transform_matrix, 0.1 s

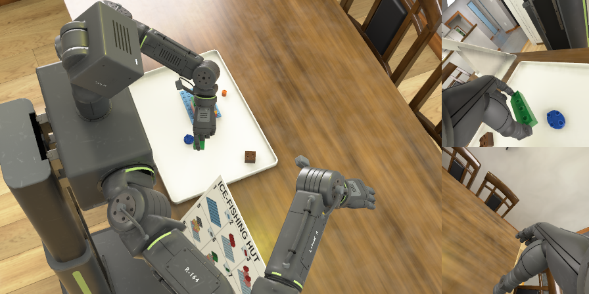R 490 -296 1196, 0 0 -100, 100 0 0, 81, tips 13 -10 103, 18 89 104, 3 90 105, -11 90 102, -24 88 86. L 330 154 834, 0 -1 -100, 41 91 -1, 39, tips 13 -6 105, 13 -76 106, 6 -38 53, -9 -36 47, -18 -35 43. Base. Camera 21 -676 2377, 20 44 -88, 93 -36 3
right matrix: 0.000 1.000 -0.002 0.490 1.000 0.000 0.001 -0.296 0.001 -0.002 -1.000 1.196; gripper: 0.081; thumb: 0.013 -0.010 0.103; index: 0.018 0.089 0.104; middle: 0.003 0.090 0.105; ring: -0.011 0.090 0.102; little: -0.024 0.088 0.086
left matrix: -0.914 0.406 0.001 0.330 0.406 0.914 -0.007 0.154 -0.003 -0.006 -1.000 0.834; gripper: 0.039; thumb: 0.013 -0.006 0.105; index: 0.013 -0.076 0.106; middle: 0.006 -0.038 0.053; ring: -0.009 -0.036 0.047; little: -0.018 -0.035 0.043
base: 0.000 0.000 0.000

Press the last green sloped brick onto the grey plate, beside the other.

right matrix: 0.000 1.000 -0.002 0.490 1.000 0.000 0.002 -0.297 0.002 -0.002 -1.000 1.196
left matrix: -0.810 0.587 -0.001 0.338 0.587 0.809 -0.007 0.169 -0.003 -0.006 -1.000 0.838; gripper: 0.023; thumb: 0.014 -0.022 0.103; index: 0.014 -0.060 0.106
